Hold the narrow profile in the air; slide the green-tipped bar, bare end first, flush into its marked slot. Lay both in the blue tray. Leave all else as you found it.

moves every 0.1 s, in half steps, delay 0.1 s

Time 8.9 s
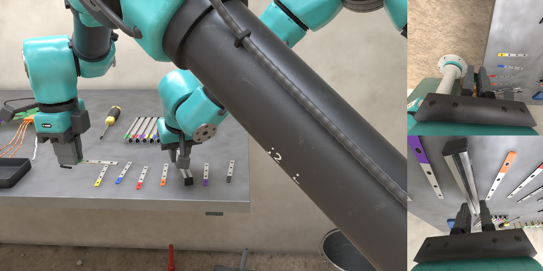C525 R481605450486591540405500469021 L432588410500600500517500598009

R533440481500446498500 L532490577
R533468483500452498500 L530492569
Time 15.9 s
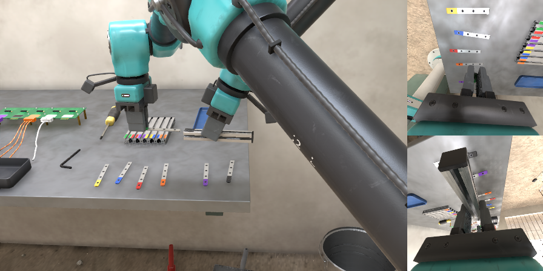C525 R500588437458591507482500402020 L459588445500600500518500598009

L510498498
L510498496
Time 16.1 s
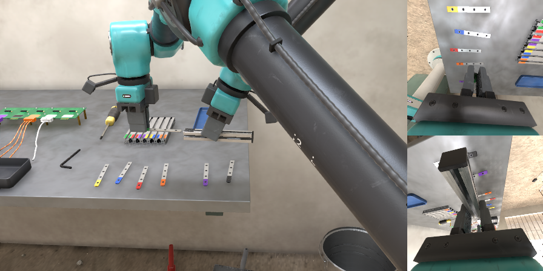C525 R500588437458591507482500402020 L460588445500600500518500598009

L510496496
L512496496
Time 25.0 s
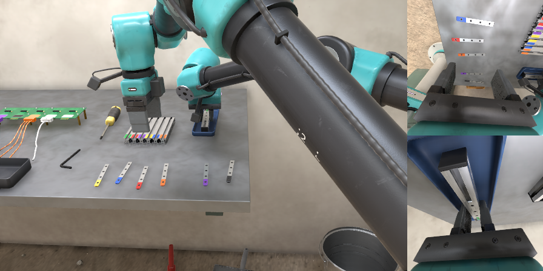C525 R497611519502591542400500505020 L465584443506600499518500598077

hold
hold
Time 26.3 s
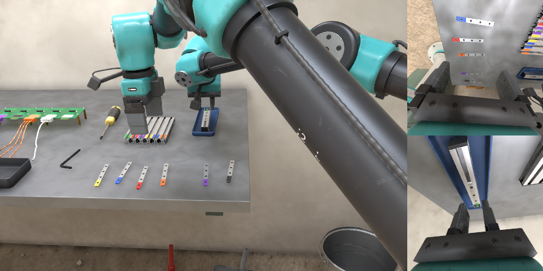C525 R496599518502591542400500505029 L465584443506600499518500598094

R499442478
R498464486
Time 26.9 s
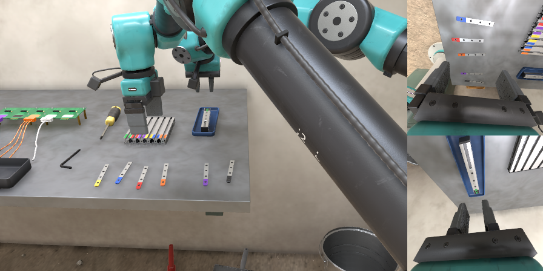C525 R496585513502591542400500505029 L465584443506600499518500598094

hold
hold
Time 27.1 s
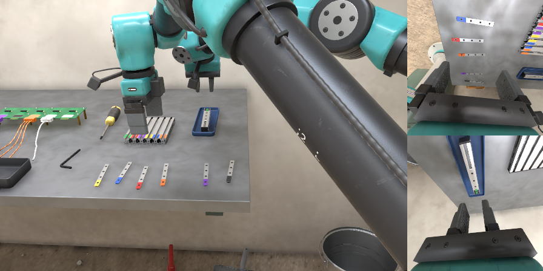C525 R496585513502591542400500505029 L465584443506600499518500598094

hold
hold
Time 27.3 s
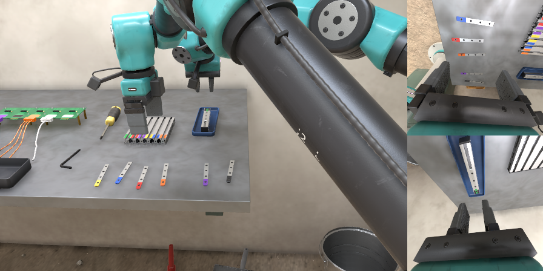C525 R496585513502591542400500505029 L465584443506600499518500598094

hold
hold
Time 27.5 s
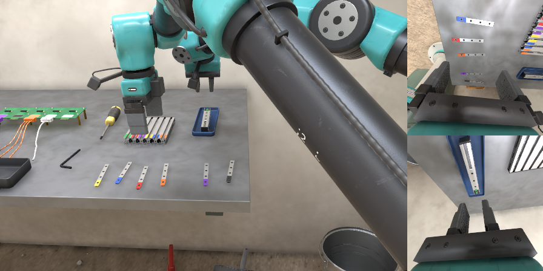C525 R496585513502591542400500505029 L465584443506600499518500598094

hold
hold
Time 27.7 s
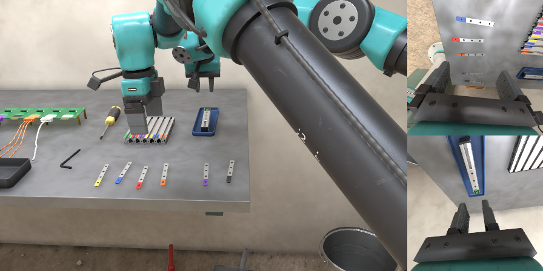C525 R496585513502591542400500505029 L465584443506600499518500598094

done
